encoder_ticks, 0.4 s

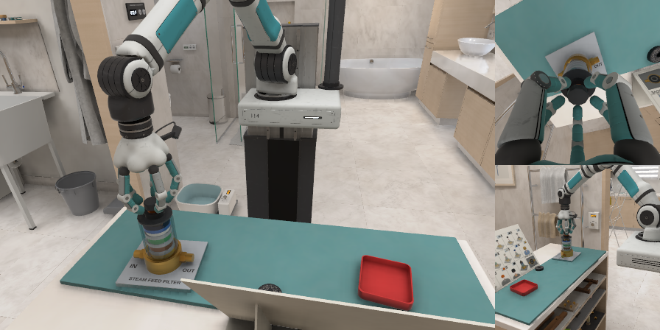R joints 17 36 87 0 57 -33, 634 -179 193, 0 -1 -100, 96 28 0, 46, tips 0 -31 146, 29 -9 146, 18 25 146, -18 25 147, -29 -10 147. Torso joints 753. Base. Camera 1131 152 553, -86 -21 -46, -22 98 -4
2245,2458,3036,2044,2697,1671,46,0,-31,146,29,-9,146,18,25,146,-18,25,147,-29,-10,147,753,0,0,2048

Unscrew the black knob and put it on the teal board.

2246,2458,3037,2047,2697,2221,45,0,-31,146,29,-9,147,18,24,147,-18,25,147,-29,-10,147,753,0,0,2048
